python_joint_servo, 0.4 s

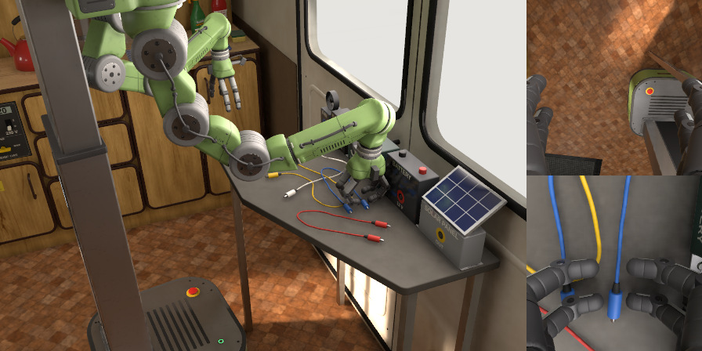R joints 20 11 27 72 127 149 110, 512 -321 6, -2 15 -99, 99 -14 -4, 23, tips 19 -20 130, 18 18 130, -18 18 130, -18 -18 130. L joints 24 -32 85 59 58 -145 124, 415 345 74, 0 0 -100, 0 -100 0, 126, tips 18 74 147, 18 -74 147, -18 -74 147, -18 74 147. Torso joints 638. Base. Camera -199 -1297 802, 35 78 -51, 90 -44 -6
right.servo_j([0.353, 0.195, 0.464, 1.250, 2.224, 2.596, 1.924])
right.gripper.move(0.023)
right.move_thumb(0.019, -0.020, 0.130)
right.move_index(0.018, 0.018, 0.130)
right.move_middle(-0.018, 0.018, 0.130)
right.move_ring(-0.018, -0.018, 0.130)
left.servo_j([0.417, -0.555, 1.477, 1.021, 1.006, -2.528, 2.159])
left.gripper.move(0.126)
left.move_thumb(0.018, 0.074, 0.147)
left.move_index(0.018, -0.074, 0.147)
left.move_middle(-0.018, -0.074, 0.147)
left.move_ring(-0.018, 0.074, 0.147)
torso.move(0.638)
base.move(0.000, 0.000, 0.000)

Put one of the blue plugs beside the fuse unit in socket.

right.servo_j([0.351, 0.201, 0.434, 1.260, 2.253, 2.557, 1.954])
right.gripper.move(0.000)
right.move_thumb(0.019, -0.005, 0.124)
right.move_index(0.018, -0.002, 0.120)
right.move_middle(-0.018, -0.003, 0.120)
right.move_ring(-0.018, 0.002, 0.120)
left.servo_j([0.416, -0.554, 1.476, 1.020, 1.005, -2.528, 2.160])
